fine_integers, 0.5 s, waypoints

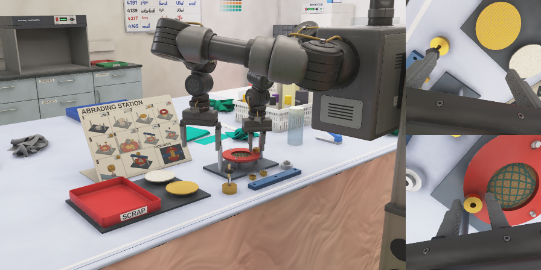R 555 -94 79, 0 0 -100, 58 81 0, 37. L 519 234 172, 0 0 -100, 90 44 0, 110. Base. Camera -500 1137 596, 72 -64 -28, -67 -74 -2
55483,-9422,7859,9560,29902,12,3701,51887,23438,17182,16583,26678,-80,11000,0,0,0

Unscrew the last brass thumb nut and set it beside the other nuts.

55454,-9448,7734,22153,22240,-9,3701,51898,23420,17227,16584,26678,-80,11000,95,0,2
